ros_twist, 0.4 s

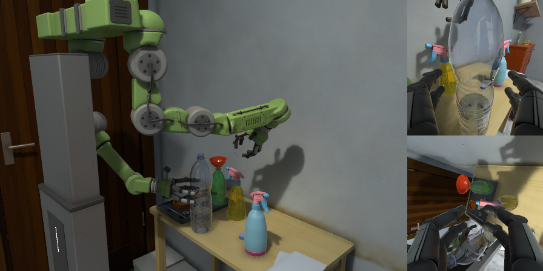R 524 -240 333, 9 69 -72, 20 -72 -67, 32, tips 18 -24 147, 18 24 147, -18 24 146, -18 -24 147. L 324 -156 177, 64 -76 -10, -77 -64 0, 120, tips 18 68 147, 18 -68 146, -18 -68 146, -18 68 146. Base. Camera -505 -1035 681, 69 69 -22, 71 -71 -1

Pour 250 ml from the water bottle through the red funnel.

right_twist: {linear: {x: 0.000, y: 0.000, z: 0.000}, angular: {x: 0.00, y: 0.00, z: 0.00}}
right_gripper: {position: 0.032}
right_thumb: {thumb_x: 0.000, thumb_y: 0.000, thumb_z: 0.000}
right_index: {index_x: 0.000, index_y: 0.000, index_z: 0.000}
right_middle: {middle_x: 0.000, middle_y: 0.000, middle_z: 0.000}
right_ring: {ring_x: 0.000, ring_y: 0.000, ring_z: 0.000}
left_twist: {linear: {x: 0.058, y: -0.069, z: 0.000}, angular: {x: 0.00, y: 0.00, z: 0.00}}
left_gripper: {position: 0.120}
left_thumb: {thumb_x: 0.000, thumb_y: 0.000, thumb_z: 0.000}
left_index: {index_x: 0.000, index_y: 0.000, index_z: 0.000}
left_middle: {middle_x: 0.000, middle_y: 0.000, middle_z: 0.000}
left_ring: {ring_x: 0.000, ring_y: 0.000, ring_z: 0.000}
cmd_vel: {linear: {x: 0.000, y: 0.000}, angular: {z: 0.000}}
